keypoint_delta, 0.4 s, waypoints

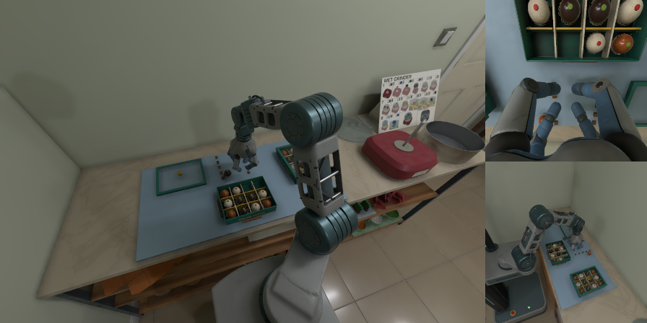R -1 623 571, -3 100 5, -89 -5 46, 35, tips 0 -27 157, 27 0 157, 0 27 157, -27 0 157. Base. Camera 705, 0 73 69, 100 0 0

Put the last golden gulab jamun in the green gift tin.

R526511632508499487500503491t500500500i501500500m500500500r500500500 B500500500
